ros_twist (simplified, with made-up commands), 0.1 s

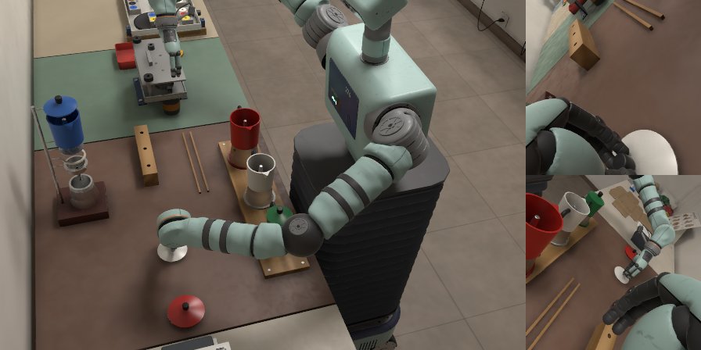R 468 -328 257, 0 0 -100, 8 100 0, 34, tips 13 16 105, 17 62 105, 3 63 106. L 572 118 32, 0 0 -100, -17 98 0, 9, tips 12 -29 104, 18 -52 105, 4 -50 105. Base. Camera 643 1024 1177, -23 -67 -70, -96 28 4

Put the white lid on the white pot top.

right_twist: {linear: {x: 0.000, y: 0.000, z: 0.000}, angular: {x: 0.00, y: 0.00, z: 0.00}}
right_gripper: {position: 0.034}
right_thumb: {thumb_x: 0.000, thumb_y: 0.000, thumb_z: 0.000}
right_index: {index_x: 0.000, index_y: 0.000, index_z: 0.000}
right_middle: {middle_x: 0.000, middle_y: 0.000, middle_z: 0.000}
left_twist: {linear: {x: 0.000, y: -0.001, z: 0.031}, angular: {x: 0.00, y: 0.00, z: 0.00}}
left_gripper: {position: 0.000}
left_thumb: {thumb_x: 0.000, thumb_y: -0.009, thumb_z: -0.008}
left_index: {index_x: 0.000, index_y: 0.000, index_z: 0.000}
left_middle: {middle_x: 0.000, middle_y: 0.000, middle_z: 0.000}
cmd_vel: {linear: {x: 0.000, y: 0.000}, angular: {z: 0.00}}
